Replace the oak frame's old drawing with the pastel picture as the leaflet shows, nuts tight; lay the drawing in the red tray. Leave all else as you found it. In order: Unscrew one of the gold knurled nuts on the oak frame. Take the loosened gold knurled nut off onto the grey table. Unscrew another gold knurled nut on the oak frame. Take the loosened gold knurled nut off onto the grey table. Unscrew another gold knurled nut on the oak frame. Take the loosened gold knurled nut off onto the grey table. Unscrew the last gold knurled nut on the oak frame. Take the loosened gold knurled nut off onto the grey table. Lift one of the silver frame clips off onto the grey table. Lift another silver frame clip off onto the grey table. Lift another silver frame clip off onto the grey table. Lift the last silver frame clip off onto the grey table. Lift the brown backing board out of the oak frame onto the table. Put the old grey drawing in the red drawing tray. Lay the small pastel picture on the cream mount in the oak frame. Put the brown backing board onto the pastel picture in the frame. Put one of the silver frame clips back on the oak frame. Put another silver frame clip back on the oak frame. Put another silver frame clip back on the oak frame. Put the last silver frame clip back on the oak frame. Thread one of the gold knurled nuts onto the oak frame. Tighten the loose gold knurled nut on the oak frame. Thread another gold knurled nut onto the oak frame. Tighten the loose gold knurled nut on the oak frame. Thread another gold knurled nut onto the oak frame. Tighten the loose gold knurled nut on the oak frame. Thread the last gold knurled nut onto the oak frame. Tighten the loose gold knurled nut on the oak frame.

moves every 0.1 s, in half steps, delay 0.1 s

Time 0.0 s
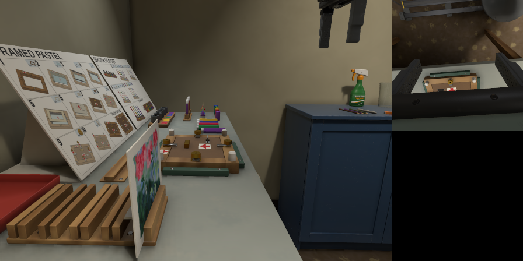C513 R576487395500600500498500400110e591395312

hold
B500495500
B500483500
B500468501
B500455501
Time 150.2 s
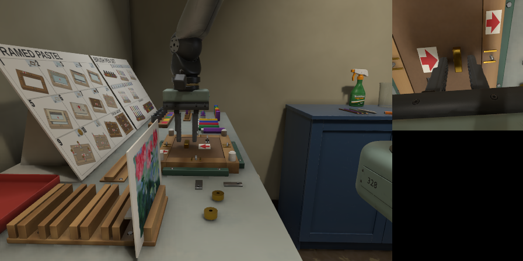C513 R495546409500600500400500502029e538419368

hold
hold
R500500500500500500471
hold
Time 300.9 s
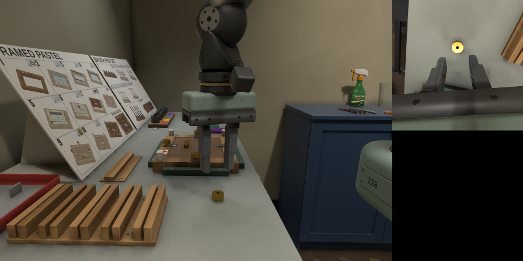C513 R511542353500600500409500458033e548403333

R503520496500452500500
R502510499500474500500
hold
R500500500
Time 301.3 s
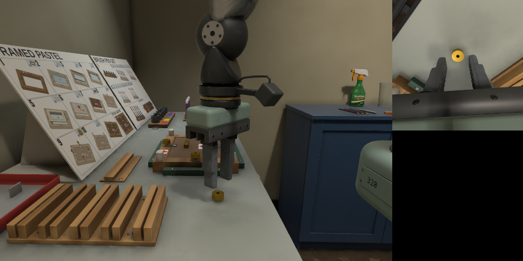C513 R511547352500600500434500425033e545405337

hold
hold
R500508500
R500520500
R500528500
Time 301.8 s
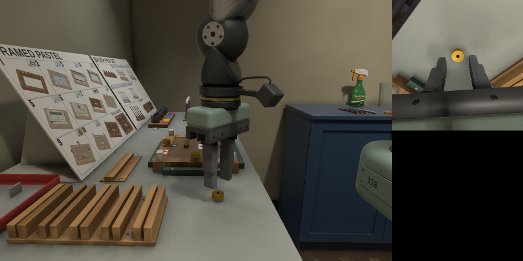C513 R511547352500600500434500424033e544406337

R500530500
R500524500
R500516500
hold
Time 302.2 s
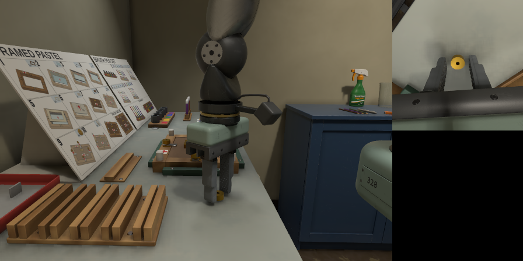C513 R511553352500600500434500425033e539409339

hold
R500500500500502500467
hold
hold
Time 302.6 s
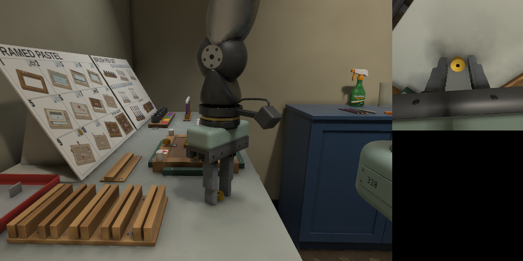C513 R511554352500600500434500425019e538410340

hold
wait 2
R500488500500486500500
R500474500500468500500
R501456502500442500500
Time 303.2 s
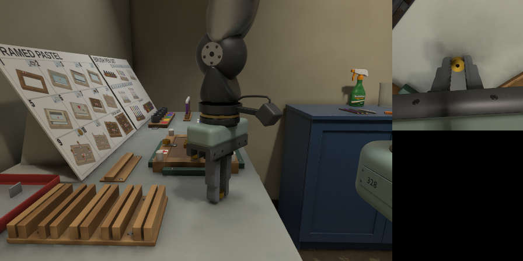C513 R511552352500600500440500420018e539409340

R501442506500418500500
R504446521499404498500
R507462539499396498500
R509480561500394500500
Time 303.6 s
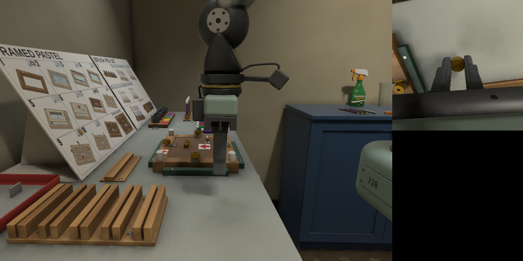C513 R512541355500600500500500400018e551403342

R512492575500394500500
R515500580500394500500
R515502580500394500500
R515500580500394500500
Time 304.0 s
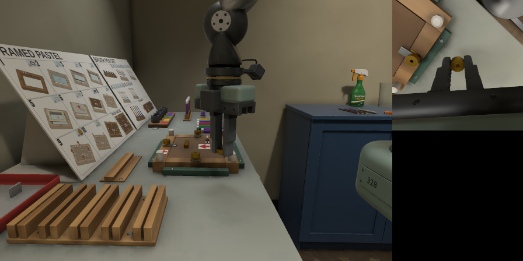C513 R515540371500600500573500432018e557403354

R515500580500394500500
R515500580501394502500
R515500580500394500500
R513500581500394500500
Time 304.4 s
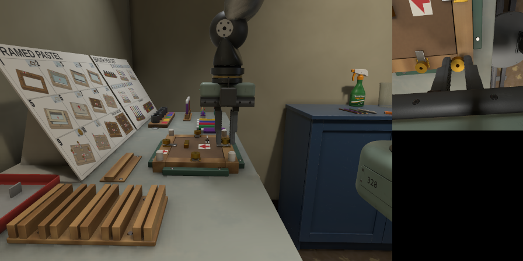C513 R518540389500600500600500508018e563405368

R514502578500396500500
R514504570500402500500
R511508555500414500500e544530563
R507514535501436502500e541530557
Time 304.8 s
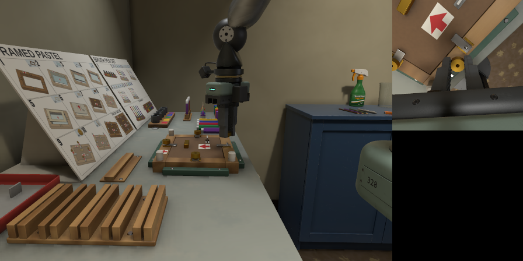C513 R521540405501600500566500575018e571410382

R503516514501460502500e526526541
R499512503500480500500
R500504500500494500500
hold
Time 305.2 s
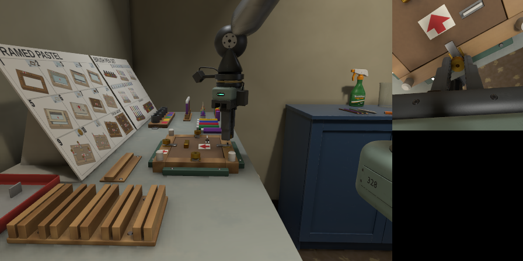C513 R522543409500600500544500590018e578415391

R500500500500500500500
hold
R500504500
R500508500e504510512
